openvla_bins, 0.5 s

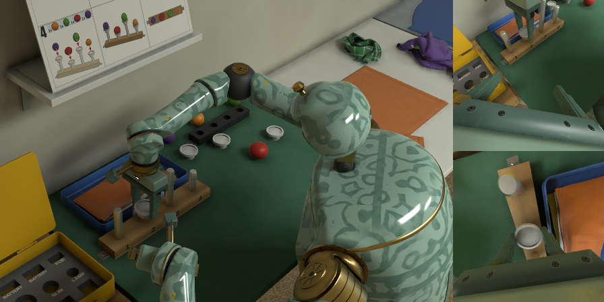R -198 136 1618, -7 79 61, -74 -44 50, 51. L -141 229 1402, -23 10 97, 94 27 20, 110. Base. Camera 1172, 7 -79 -60

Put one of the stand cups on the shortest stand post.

128 133 132 128 128 128 95 128 128 128 128 128 128 255 128 128 128
